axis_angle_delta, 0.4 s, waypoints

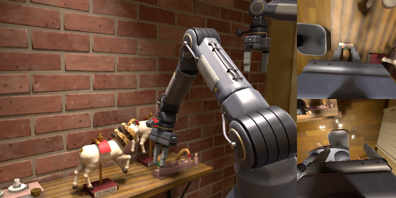R 331 -219 424, 0 0 -100, 0 -100 0, 110. L 526 94 61, 0 21 -98, 100 0 0, 30. Base. Camera -218 725 423, 79 -61 -12, -61 -79 2

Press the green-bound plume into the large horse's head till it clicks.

right position: 0.0 0.1 0.0; rotation: -0.95 -0.29 -0.08 0.1
left position: -0.1 0.0 0.1; rotation: -0.83 -0.55 -0.04 0.4; gripper: 0.0
base: 0.1 0.1 0.0
